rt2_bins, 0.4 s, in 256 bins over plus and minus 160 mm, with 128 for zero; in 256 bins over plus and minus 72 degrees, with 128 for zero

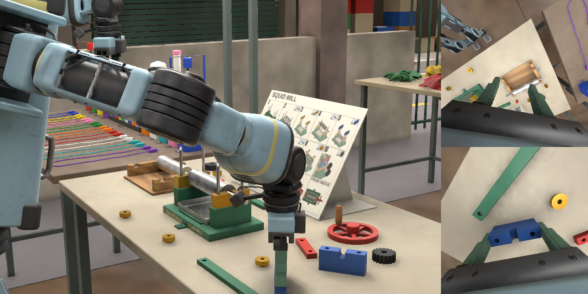R 428 -442 36, -1 0 -100, 56 83 0, 92. L 399 360 319, 0 0 -100, 69 72 0, 58. Base. Camera -226 -1389 544, 47 85 -23, 87 -49 -2

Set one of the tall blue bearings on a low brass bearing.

0 131 143 165 128 127 116 65 128 128 128 128 128 128 120 128 128 128
